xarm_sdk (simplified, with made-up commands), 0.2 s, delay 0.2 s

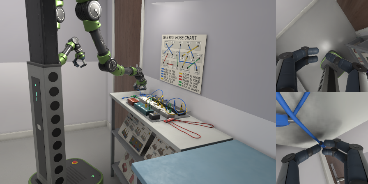R 698 -98 877, 33 56 -76, -64 73 26, 3, tips 0 -11 130, 12 12 131, -12 6 130. L 359 341 1059, 11 31 -94, 48 -85 -23, 16, tips 0 17 130, 12 -16 131, -12 -16 131. Base. Camera -721 -1387 1334, 72 65 -24, 68 -73 3
right.set_servo_cartesian([697.6, -98.2, 876.7, 160.9, 36.9, -150.5])
right.set_gripper_position(19)
right.move_thumb(0.0, -10.5, 130.2)
right.move_index(11.5, 12.3, 131.0)
right.move_middle(-11.5, 6.4, 129.7)
left.set_servo_cartesian([358.9, 340.9, 1058.9, -166.6, -14.0, 26.2])
left.set_gripper_position(105)
left.move_thumb(0.0, 16.9, 129.8)
left.move_index(11.5, -15.7, 130.8)
left.move_middle(-11.5, -15.9, 130.7)
base.move(0.0, 0.0, 0.0)

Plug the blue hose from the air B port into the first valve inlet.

right.set_servo_cartesian([695.3, -101.4, 894.4, 158.7, 37.3, -153.5])
right.set_gripper_position(0)
right.move_thumb(0.0, -7.5, 127.7)
right.move_index(11.5, 7.6, 128.2)
right.move_middle(-11.5, 5.5, 129.2)
left.set_servo_cartesian([358.8, 340.9, 1058.9, -166.6, -14.0, 26.2])
left.set_gripper_position(104)
left.move_thumb(0.0, 16.6, 129.9)
left.move_index(11.5, -16.4, 130.8)
left.move_middle(-11.5, -16.0, 130.7)
base.move(0.0, 0.1, 0.0)
